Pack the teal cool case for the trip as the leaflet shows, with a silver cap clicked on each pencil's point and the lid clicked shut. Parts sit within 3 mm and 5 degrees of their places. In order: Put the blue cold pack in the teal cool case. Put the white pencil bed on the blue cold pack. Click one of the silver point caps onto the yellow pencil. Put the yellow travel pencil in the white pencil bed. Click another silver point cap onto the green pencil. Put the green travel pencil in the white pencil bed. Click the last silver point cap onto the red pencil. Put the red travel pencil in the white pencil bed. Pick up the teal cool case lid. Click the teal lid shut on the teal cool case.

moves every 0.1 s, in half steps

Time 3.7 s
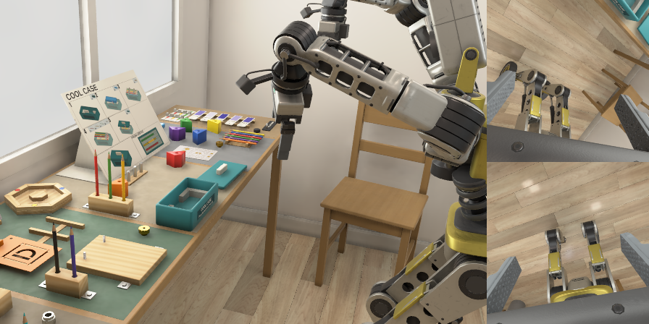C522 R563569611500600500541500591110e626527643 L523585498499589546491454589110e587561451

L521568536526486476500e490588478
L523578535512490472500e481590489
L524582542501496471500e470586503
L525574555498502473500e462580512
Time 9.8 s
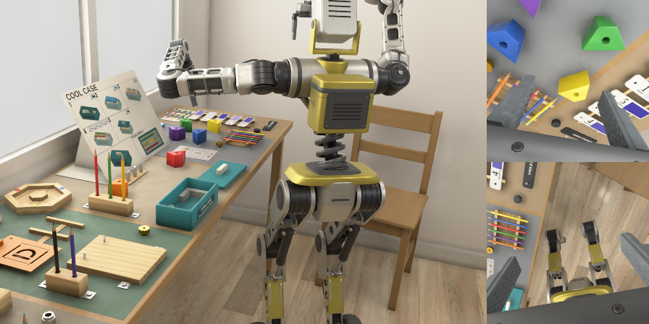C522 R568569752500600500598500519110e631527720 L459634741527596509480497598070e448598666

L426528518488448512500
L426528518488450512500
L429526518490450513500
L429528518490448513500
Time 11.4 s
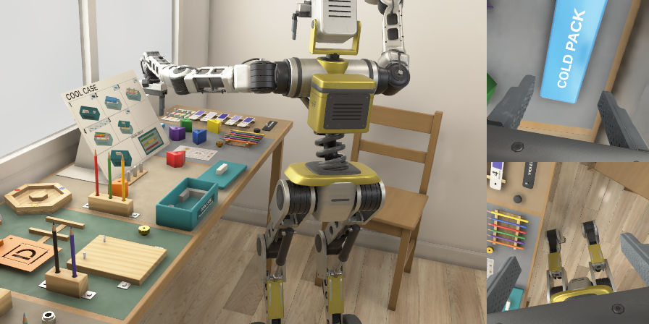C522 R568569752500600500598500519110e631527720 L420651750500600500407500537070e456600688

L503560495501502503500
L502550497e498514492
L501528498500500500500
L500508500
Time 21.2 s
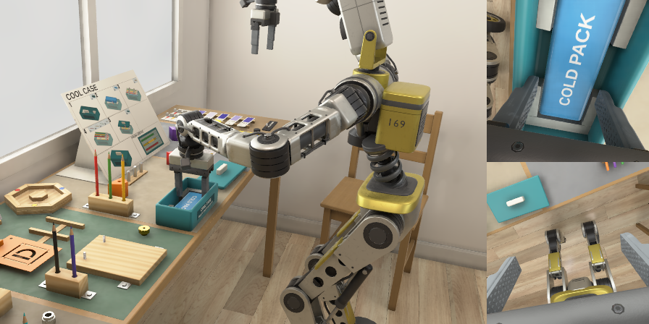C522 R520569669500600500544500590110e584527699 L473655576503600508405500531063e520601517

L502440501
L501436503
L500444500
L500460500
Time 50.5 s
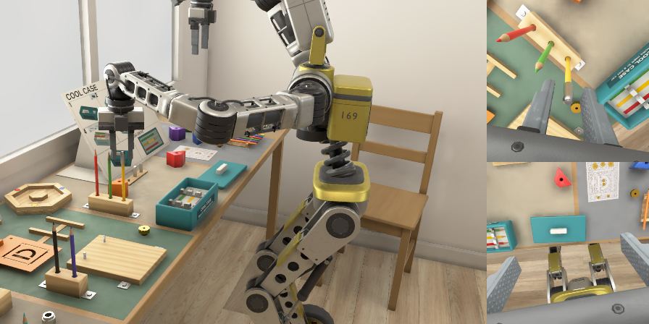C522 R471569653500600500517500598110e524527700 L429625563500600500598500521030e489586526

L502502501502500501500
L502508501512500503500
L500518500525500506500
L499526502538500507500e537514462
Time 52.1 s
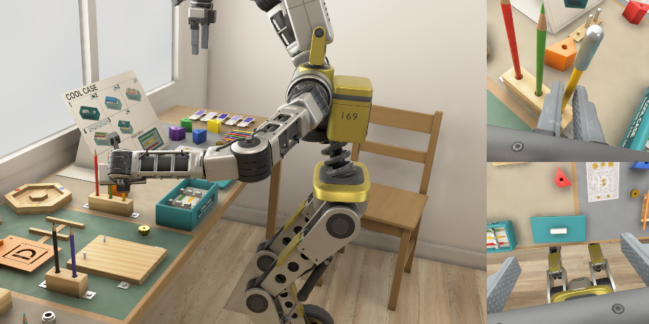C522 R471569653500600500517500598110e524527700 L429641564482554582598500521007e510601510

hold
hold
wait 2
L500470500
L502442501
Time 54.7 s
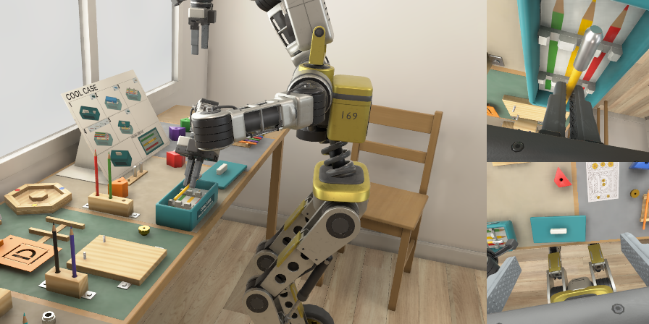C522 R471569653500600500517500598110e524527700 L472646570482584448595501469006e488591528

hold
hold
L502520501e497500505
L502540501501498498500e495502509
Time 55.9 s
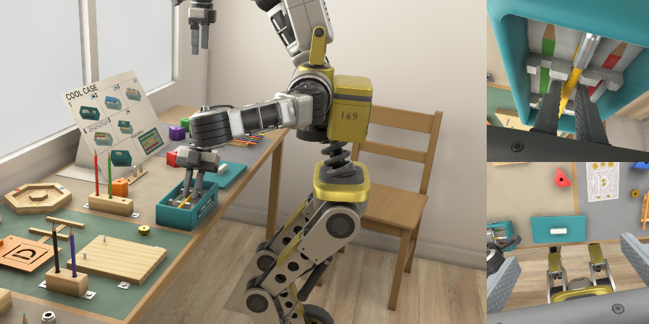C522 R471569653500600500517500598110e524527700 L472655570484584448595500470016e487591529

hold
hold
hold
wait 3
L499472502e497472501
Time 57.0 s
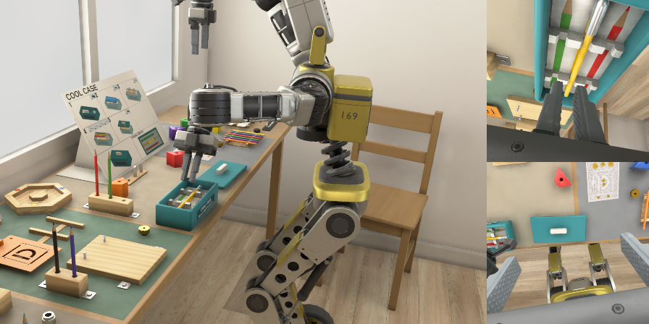C522 R471569653500600500517500598110e524527700 L469642573484586451595500468027e486577531

L434498575521502492500e475474546
L423514585524504491500e470496554
L424518587525504489500
L423518589527504490500
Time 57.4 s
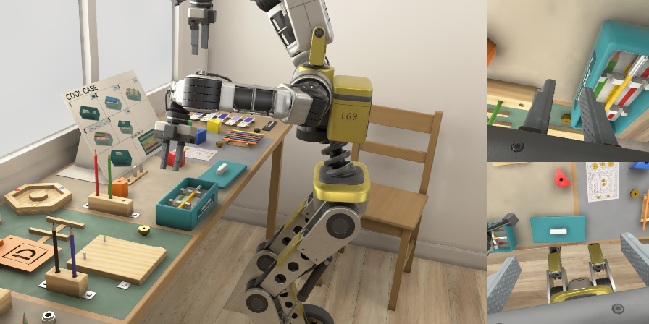C522 R471569653500600500517500598110e524527700 L454643591490594467594499466028e480574542

L424520587526504492500
L424520587526504492500
L424518587526504492500
L427518582525504494500
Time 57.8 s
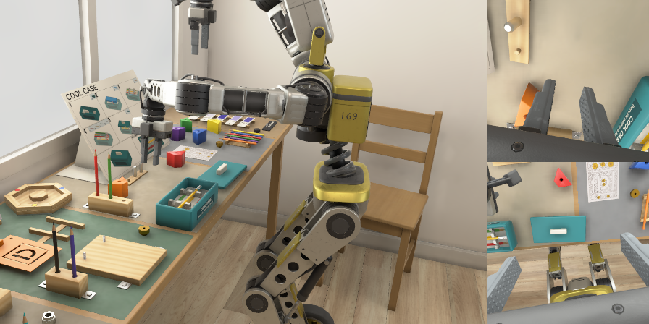C522 R471569653500600500517500598110e524527700 L437646611496599485593499464028e474581556

L435516573522504495500
L450512556517504494500
L466510540514502497500
L483508520
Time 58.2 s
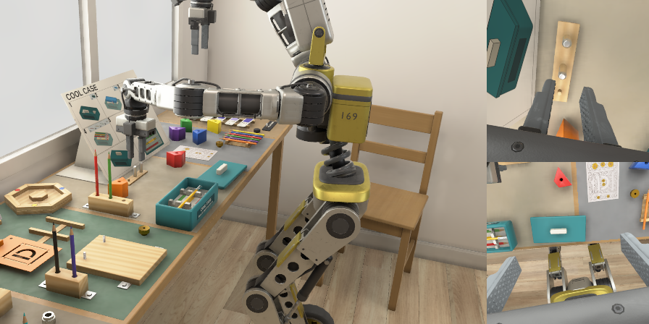C522 R471569653500600500517500598110e524527700 L426649624500600499592500461028e472586569

L494504506
hold
hold
L501524498
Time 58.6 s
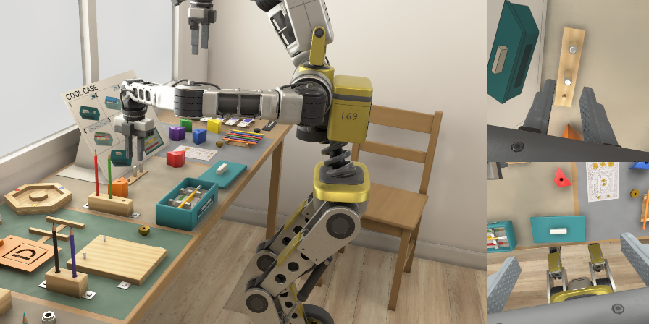C522 R471569653500600500517500598110e524527700 L425650625499600500592500461028e472586570

L499546497
L499552497501500498500
L500544500
L500526500
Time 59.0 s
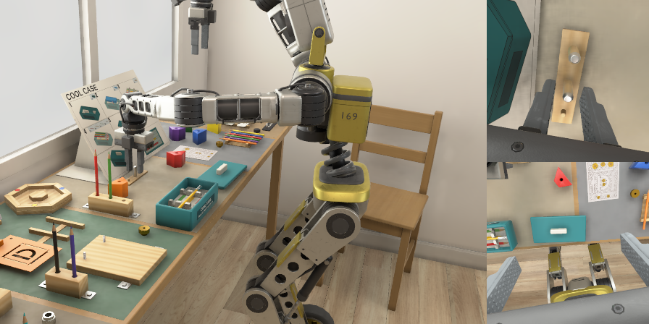C522 R471569653500600500517500598110e524527700 L425660624501600500592500461028e472592571

L500508500
hold
L500498500500500500472
hold
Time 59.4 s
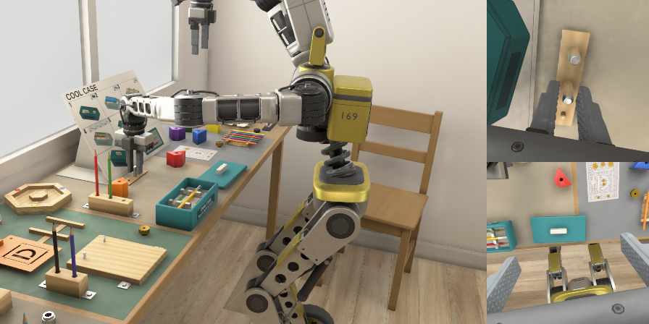C522 R471569653500600500517500598110e524527700 L425660624500600500592500461010e472593571

hold
L500500500
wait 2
L500474500
L501444498
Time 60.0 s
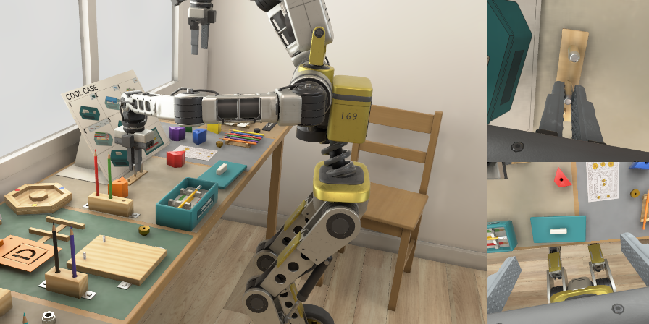C522 R471569653500600500517500598110e524527700 L425656624500600500592500461010e472592570

L499424490500498500500e498456485
L498420476500492500500e501454475
L495424446500484500500e505460454
L494432421500476500500e509466438
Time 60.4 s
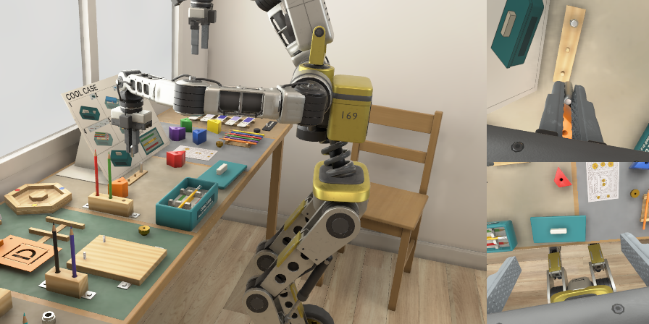C522 R471569653500600500517500598110e524527700 L424639615500600500595500470010e472582564

L491438406500472500500e517466429
L492442402498472499500
L492444402498470499500
L492442402500470500500
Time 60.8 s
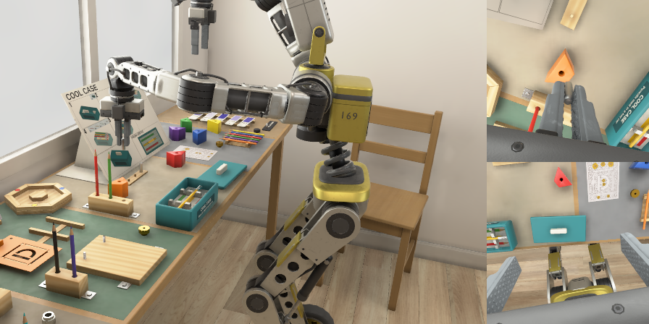C522 R471569653500600500517500598110e524527700 L422626594500600500600500492010e477576549

L492442402500470500500
L492444402500470500500
L490448408500472500500e524476463
L491458418498476499500
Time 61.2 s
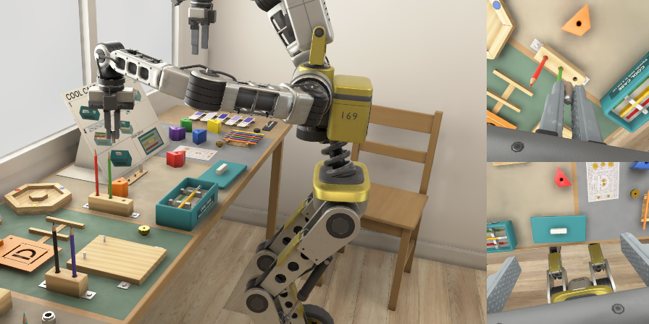C522 R471569653500600500517500598110e524527700 L420614573500600501599500514010e482572538

L495488443498484499500
L496518467499490502500
L498520487
hold
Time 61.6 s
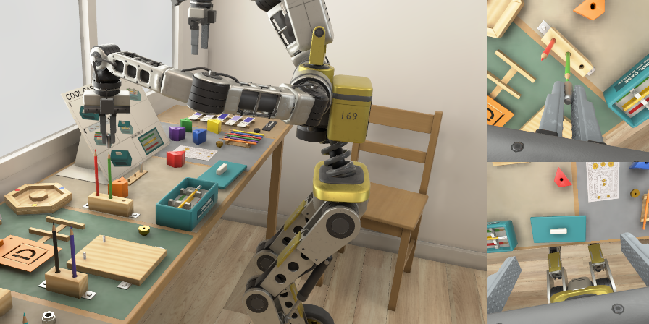C522 R471569653500600500517500598110e524527700 L420616567499600500598501520010e484572535

hold
L500500500
L500502500
L499508497501500498500
L499516497
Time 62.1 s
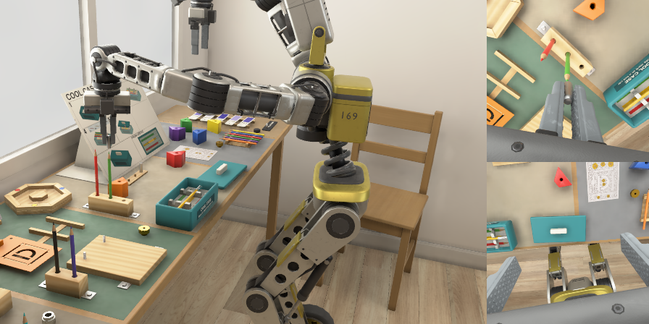C522 R471569653500600500517500598110e524527700 L420616566500600500598500520010e484572535

L499524497501500498500
L500530500
L500534500
L500536500
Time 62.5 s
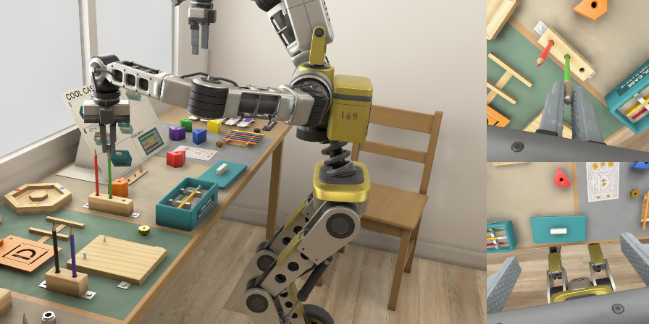C522 R471569653500600500517500598110e524527700 L420623566500600500598499520010e484575534

L500530500
L500524500
L501522498
L501520498
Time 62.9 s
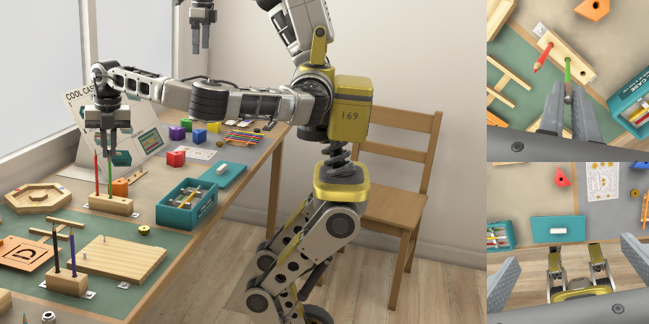C522 R472568653500600500517500598110e524527700 L420625567499600500598501520010e484577534

L499504497
L499486497
L501470498
L502462501
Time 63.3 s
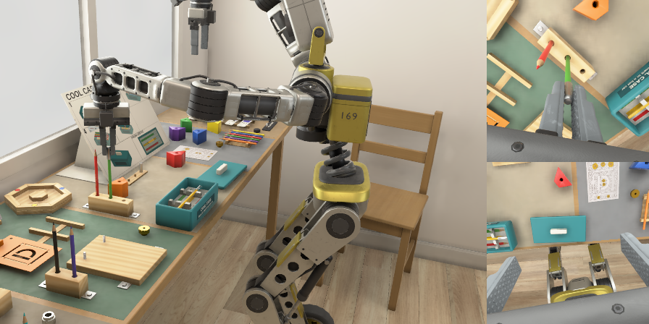C522 R471569653500600500517500598110e524527700 L420622566500600501598500520010e484576534

L500476500
hold
L500500500
hold
L500502500
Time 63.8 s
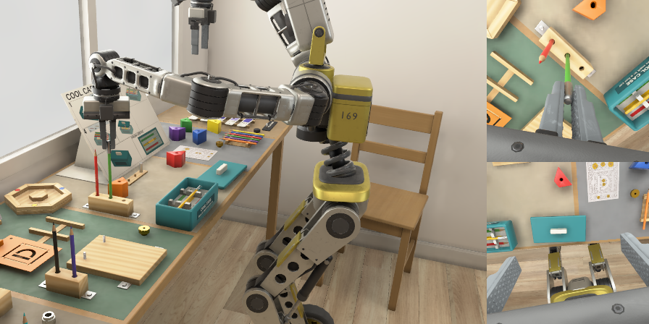C522 R471569653500600500517500598110e524527700 L420619566500600500598500520010e484575534

L500512500e500498500
L500524500e502504497
L500526500e499508497
L500524500
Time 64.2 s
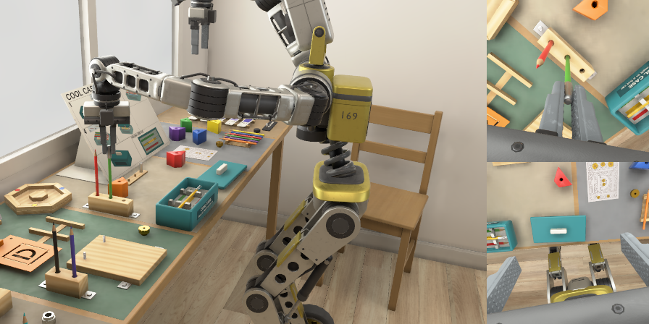C522 R471568653500600500517500598110e524527700 L420623566500600500598500520010e484575534

L501514498
L501506498500500500520
hold
hold
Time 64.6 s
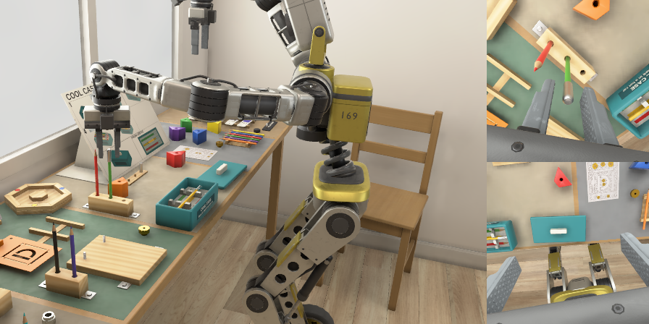C522 R471569653500600500517500598110e524527700 L420625566500600500598500520030e484576534

hold
hold
L499508502512500503500
L500516504525500506500
L501526503538500507500
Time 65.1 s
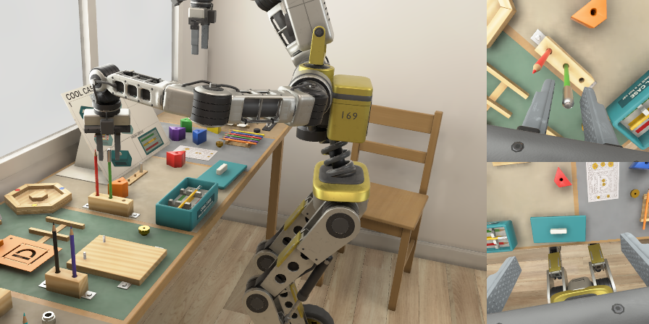C522 R471569653500600500517500598110e524527700 L420628567498599513598500520030e486578531

L501530503548500510500
L499532502552500510500
L498530503552500510500
L498530503554500511500
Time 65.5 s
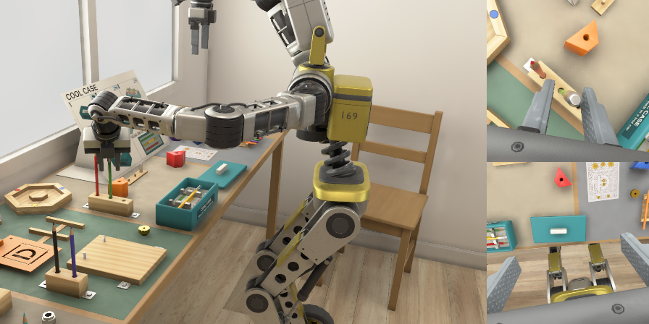C522 R471569653500600500517500598110e524527700 L420635567491586550598499520030e493587521

L499528502554500511500
L500526500549500511500e527536482
L500522500545498511500e519532488
L499516497535498507500e510526495
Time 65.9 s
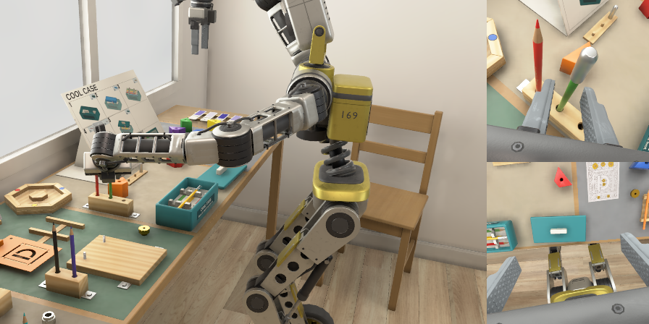C522 R471569653500600500517500598110e524526701 L420640567484562577598500520030e499596517

L501512498525500506500
L502506501512500503500
L500502500504500500470
hold
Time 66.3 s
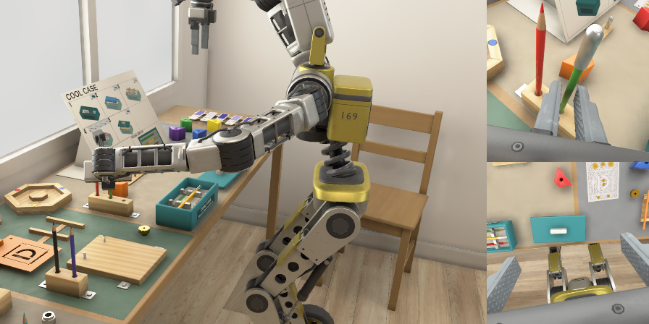C522 R471568653500600500517500598110e524527700 L419641567483554582598500521007e500598516

hold
hold
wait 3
L501472503
L502442501
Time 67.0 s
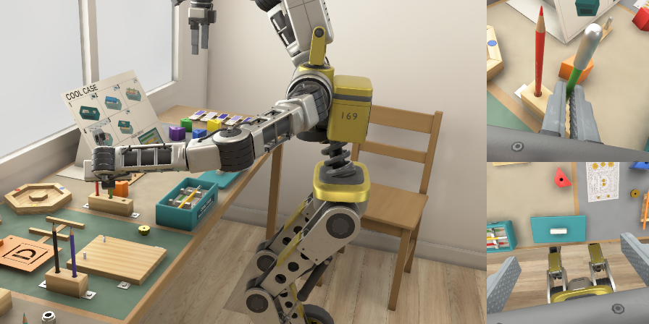C522 R471569653500600500517500598110e524527700 L420639567483554582598500520006e500598516

L504432500493502500500
L512440500483504501500
L521468501468508502500
L529498501455510505500
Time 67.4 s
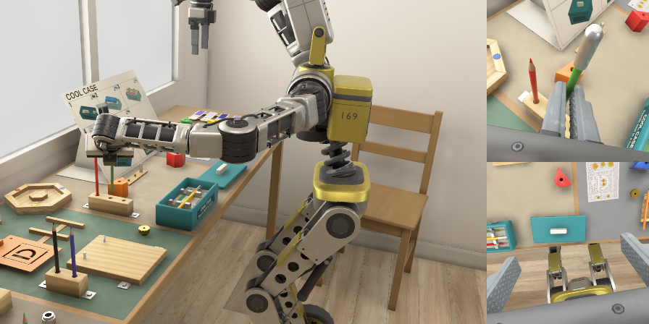C522 R471569653500600500517500598110e524527700 L422627567485565575599503517006e502592514

L532512501448512506500
L532510501446512505500e499470497
L532510498446512505500
L533510499446512505500
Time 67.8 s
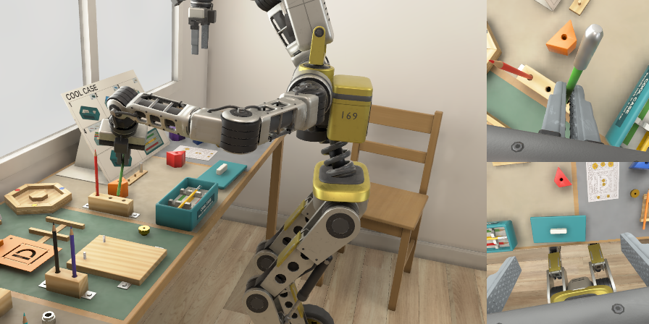C522 R471569653500600500517500598110e524527700 L429629567487589544599512505006e502586513

L538512499446512505500
L543514502446512505500
L552522506446512505500
L561528507446510505500
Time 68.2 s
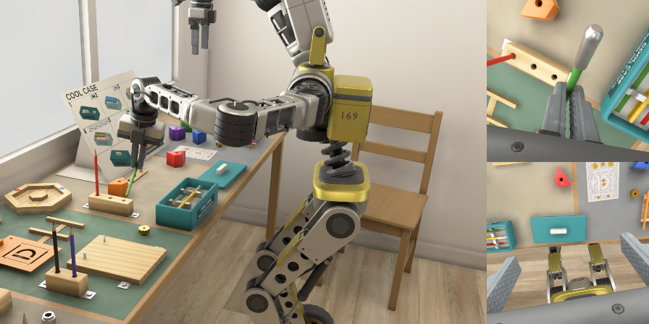C522 R471569653500600500517500598110e524527700 L439633568485599505598515490006e500583515

L573536511449510504500
L581542513449512504500e469500528
L581542513449512504500e459500541
L575538515453510504500e452504548
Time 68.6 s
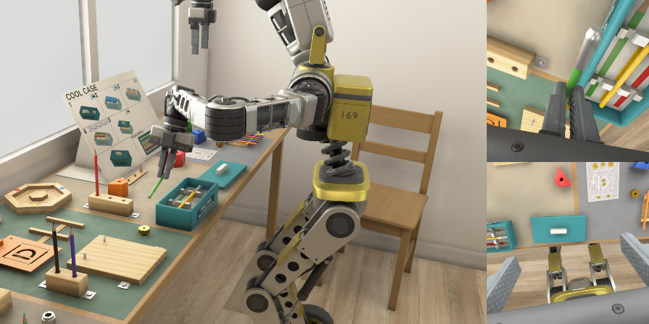C522 R471569653500600500517500598110e524527700 L456642570480592468596513475006e493583521

L560528513463508503500e457502549
L543520510476504502500e466490540
L521512503487502499500
hold
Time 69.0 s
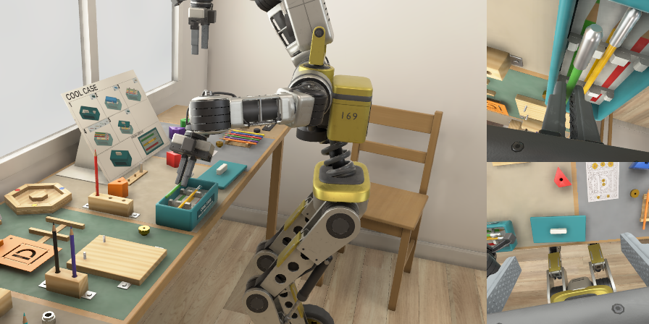C522 R471569653500600500517500598110e524527700 L466646572476583450595509469006e486583530

hold
hold
L501520503e496498502
L501540503502498501500e492496509
